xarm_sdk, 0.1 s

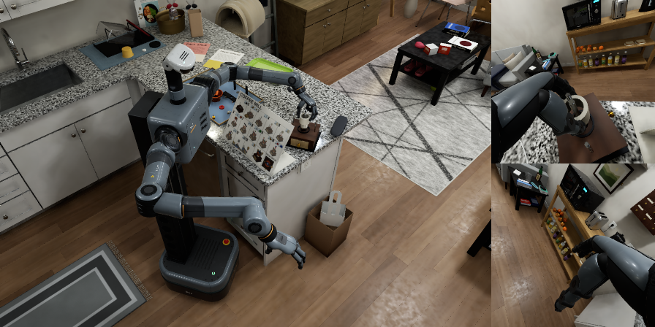R 628 -446 313, 0 0 -100, 100 7 0, 96, tips 16 -13 122, 29 106 123, 6 107 124, -18 107 121. L 521 514 164, -3 -36 -93, -100 6 1, 50, tips 16 -10 124, 26 -76 125, 6 -77 124, -14 -43 56. Base. Camera 739 -1152 1494, -23 66 -71, 95 30 -2
right.set_servo_cartesian([628.1, -446.0, 313.5, -179.8, -0.1, 93.8])
right.set_gripper_position(850)
right.move_thumb(16.5, -12.9, 121.8)
right.move_index(29.1, 106.0, 123.5)
right.move_middle(5.6, 106.8, 124.4)
right.move_ring(-18.0, 106.9, 121.0)
left.set_servo_cartesian([521.1, 513.9, 163.6, 179.7, -21.1, -93.4])
left.set_gripper_position(441)
left.move_thumb(16.3, -10.1, 123.5)
left.move_index(26.2, -76.0, 124.7)
left.move_middle(5.6, -77.0, 124.2)
left.move_ring(-13.6, -43.3, 56.1)
base.move(0.0, 0.0, 0.0)

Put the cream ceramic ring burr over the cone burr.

right.set_servo_cartesian([627.5, -446.1, 314.0, -180.0, -0.1, 93.8])
right.move_thumb(16.7, -12.4, 122.0)
right.move_index(29.4, 106.5, 123.1)
right.move_ring(-17.6, 106.9, 121.0)
left.set_servo_cartesian([520.5, 513.2, 159.6, 179.8, -20.9, -93.4])
left.set_gripper_position(309)
left.move_thumb(18.1, -27.2, 121.7)
left.move_index(25.3, -66.3, 122.7)
left.move_middle(5.6, -69.3, 122.4)
left.move_ring(-13.5, -42.9, 56.5)
